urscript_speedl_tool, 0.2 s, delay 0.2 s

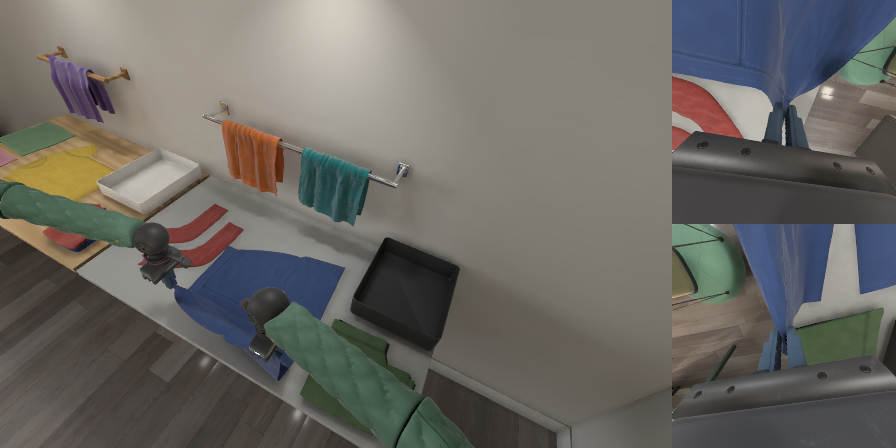R -90 808 339, -1 100 -2, 43 2 90, 10. L -453 888 580, -1 100 -3, -43 -3 -90, 6. Base. Camera 1011, 6 70 71, 100 -9 0

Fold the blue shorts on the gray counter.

speedl(in_tool([-0.001, 0.123, -0.077, 0.09, 0.01, 0.01]), a=5) # right
rq_move(242) # right
speedl(in_tool([-0.001, -0.064, -0.043, -0.16, -0.01, 0.00]), a=5) # left
rq_move(241) # left
set_base([0.000, 0.000, 0.00])
